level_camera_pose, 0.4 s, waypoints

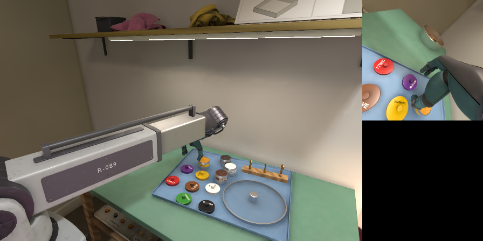R 34 492 807, 1 100 1, -75 0 66, 64, tips 15 8 122, 24 86 123, 6 87 123, -8 31 78, -18 32 70. Base. Camera 586, -1 38 93, 100 3 0
R508623452501600501425500566064t500500500i500500500m500500500r500500500l500500500 B500500500

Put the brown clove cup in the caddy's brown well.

R538629434501600500441501581064m500501499
